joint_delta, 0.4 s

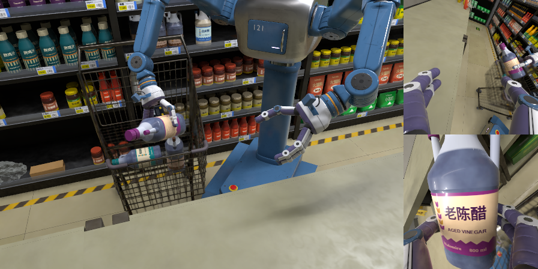R joints 129 15 93 64 -35 23, 651 -178 899, 38 57 -73, 12 -81 -58, 84, tips 0 -55 145, 12 47 147, -12 47 147. L joints 134 22 82 62 -48 -9, 713 208 1030, 50 -70 -51, -68 -68 27, 111, tips 0 65 146, 12 -64 147, -12 -64 147. Torso joints 685. Camera 1337 375 1499, -70 -41 -59, -49 87 -3

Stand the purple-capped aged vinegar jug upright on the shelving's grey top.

R483429453635420319485t500539496i500464493m500462492 L457505553692450243501t500500500i500499500m500499500
